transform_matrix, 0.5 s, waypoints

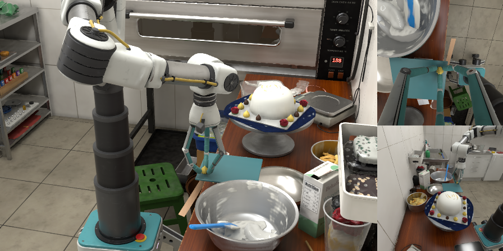R 357 -311 891, 0 0 -100, -85 52 0, 17, tips 0 -15 200, 12 7 200, -13 7 200. Base. Camera 475 -1476 1628, -12 88 -46, 99 13 -1
matrix: -0.520 -0.854 0.004 0.357 -0.854 0.520 0.003 -0.311 -0.005 -0.002 -1.000 0.891; gripper: 0.017; thumb: 0.000 -0.015 0.200; index: 0.012 0.007 0.200; middle: -0.013 0.007 0.200
base: 0.000 0.000 0.000

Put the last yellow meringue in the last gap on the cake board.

matrix: -0.007 -1.000 0.000 0.454 -1.000 0.007 -0.001 -0.196 0.001 0.000 -1.000 0.941; gripper: 0.003; thumb: 0.000 -0.013 0.199; index: 0.007 0.004 0.198; middle: -0.009 0.005 0.198
